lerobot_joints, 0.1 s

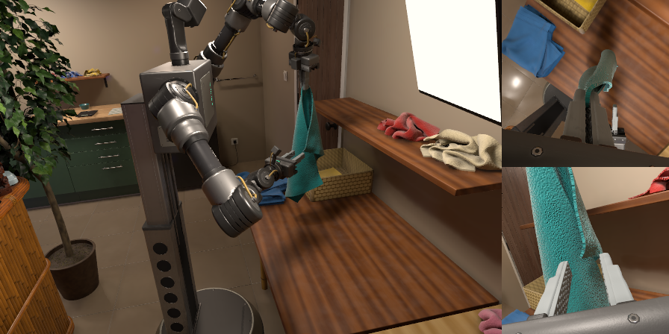R joints 41 43 -101 125 47 -10 -149, 454 -61 369, 67 74 11, 74 -67 1, 34. L joints 143 -13 -124 82 -73 53 24, 492 29 607, 7 25 -97, 56 -81 -17, 3. Torso joints 939. Base. Camera 343 -1200 822, -5 92 -40, 100 3 -6
{"right_j1.pos": 41.2, "right_j2.pos": 43.2, "right_j3.pos": -101.2, "right_j4.pos": 125.3, "right_j5.pos": 46.8, "right_j6.pos": -10.0, "right_j7.pos": -148.9, "right_grip.pos": 31, "left_j1.pos": 143.3, "left_j2.pos": -12.7, "left_j3.pos": -123.7, "left_j4.pos": 82.2, "left_j5.pos": -73.2, "left_j6.pos": 53.3, "left_j7.pos": 23.8, "left_grip.pos": 3, "t1.pos": 939.3, "forward.pos": 0.0, "left.pos": 0.0, "turn_left.pos": 0.0}

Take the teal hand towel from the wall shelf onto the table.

{"right_j1.pos": 38.4, "right_j2.pos": 37.8, "right_j3.pos": -99.4, "right_j4.pos": 120.6, "right_j5.pos": 50.3, "right_j6.pos": -8.2, "right_j7.pos": -151.0, "right_grip.pos": 31, "left_j1.pos": 143.3, "left_j2.pos": -12.8, "left_j3.pos": -123.7, "left_j4.pos": 82.2, "left_j5.pos": -73.2, "left_j6.pos": 53.3, "left_j7.pos": 23.9, "left_grip.pos": 1, "t1.pos": 939.5, "forward.pos": 0.0, "left.pos": 0.0, "turn_left.pos": 0.0}
